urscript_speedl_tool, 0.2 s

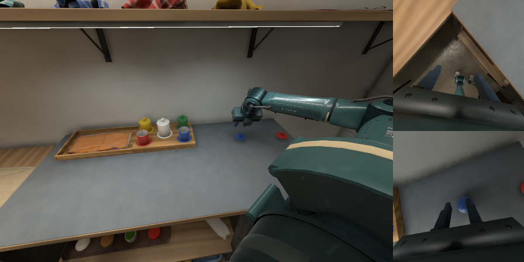R 206 393 599, 1 84 54, 100 -1 1, 34. L -437 344 41, -9 99 10, 74 0 67, 80. Base. Head -42 36. Camera 482, 0 59 81, 100 0 0

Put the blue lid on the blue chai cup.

speedl(in_tool([-0.044, 0.060, 0.080, -0.01, 0.00, 0.01]), a=5) # right
rq_move(177) # right
speedl(in_tool([0.000, 0.000, 0.000, 0.00, 0.00, 0.00]), a=5) # left
rq_move(71) # left
set_base([0.000, 0.000, 0.00])
set_head([0.00, 0.00])
